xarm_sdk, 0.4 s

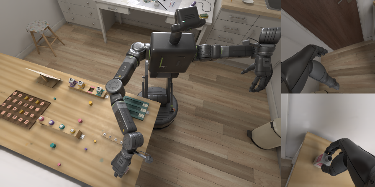R 735 -287 70, 0 0 -100, 81 -59 0, 32, tips 15 20 125, 24 67 126, 6 68 126, -10 40 66, -21 40 59. L 349 352 335, 0 0 -100, -100 0 0, 96, tips 15 12 123, 21 -106 124, 4 -106 125, -13 -107 122, -28 -104 102. Base. Camera 808 -220 901, -55 2 -84, 0 100 2
right.set_servo_cartesian([735.0, -287.1, 70.4, 179.9, 0.1, 53.7])
right.set_gripper_position(283)
right.move_thumb(14.7, 20.5, 124.8)
right.move_index(24.3, 67.0, 126.0)
right.move_middle(6.4, 68.0, 126.0)
right.move_ring(-10.1, 39.9, 65.7)
right.move_little(-21.1, 39.5, 59.2)
left.set_servo_cartesian([349.0, 352.0, 335.4, -179.9, -0.1, -90.0])
left.set_gripper_position(850)
left.move_thumb(15.1, 12.0, 123.1)
left.move_index(21.1, -105.7, 124.2)
left.move_middle(4.0, -106.2, 125.3)
left.move_ring(-12.5, -106.9, 121.5)
left.move_little(-28.1, -104.4, 102.2)
base.move(0.0, 0.0, 0.0)

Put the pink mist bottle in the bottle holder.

right.set_servo_cartesian([716.0, -286.9, 99.9, 179.9, 0.0, 57.1])
right.set_gripper_position(127)
right.move_thumb(16.8, 40.7, 120.4)
right.move_index(22.8, 59.0, 123.5)
right.move_middle(5.5, 57.9, 122.5)
right.move_ring(-10.1, 39.9, 62.7)
right.move_little(-21.1, 39.5, 56.2)
left.set_servo_cartesian([349.4, 352.0, 335.2, -180.0, -0.1, -90.0])
base.move(-0.2, -0.1, 0.0)
